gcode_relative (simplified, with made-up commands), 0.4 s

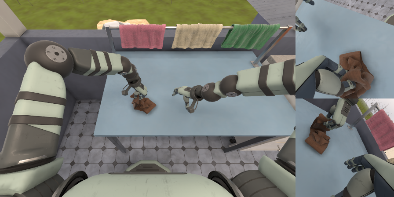R 456 -168 935, -1 0 -100, 83 56 -1, 81, tips 13 -11 103, 18 89 104, 3 90 106, -11 90 102. L 505 56 886, 0 37 -93, 0 93 37, 2, tips 14 -30 105, 17 -45 106, 5 -44 105, -11 -39 103. Base. Head 0 57. Camera 125 -1 1477, 54 0 -84, 0 -100 0

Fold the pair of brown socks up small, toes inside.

T1 G91 G1 X0.1 Y-0.3 Z-0.1
T2 G91 G1 X-2.5 Y-31.6 Z-14.9 A4.9 B-0.3 C-2.1 S0.0
